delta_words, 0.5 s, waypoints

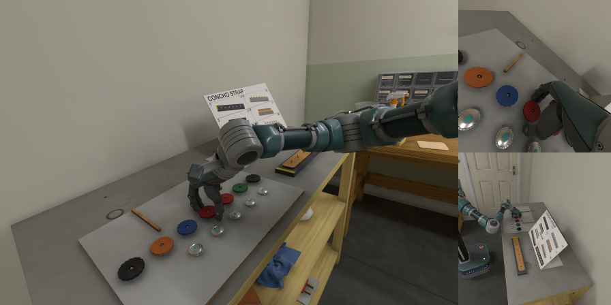R -82 329 439, -1 100 1, -76 -1 65, 57, tips 15 11 125, 24 83 126, 6 82 126, -10 40 66, -21 39 60. Base. Camera 352, -3 37 93, 100 9 0

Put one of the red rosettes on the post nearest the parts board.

R left 1 down 4 tipaway 0 close 1t500500500i500500500m500500500l500500500
